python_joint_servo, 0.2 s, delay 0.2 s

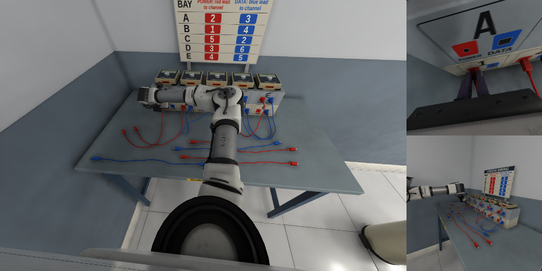R joints 12 99 -103 89 -123 70 87, 867 292 44, 66 0 -75, 1 -100 0, 12. Torso joints 607. Base. Head 5 50. Camera 247 7 544, 64 6 -76, 9 -100 0
arm.servo_j([0.210, 1.726, -1.796, 1.557, -2.144, 1.230, 1.514])
arm.gripper.move(0.012)
torso.move(0.607)
base.move(0.000, 0.000, 0.000)
head.move(0.088, 0.871)

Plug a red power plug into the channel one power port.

arm.servo_j([0.212, 1.727, -1.795, 1.561, -2.146, 1.230, 1.516])
arm.gripper.move(0.028)
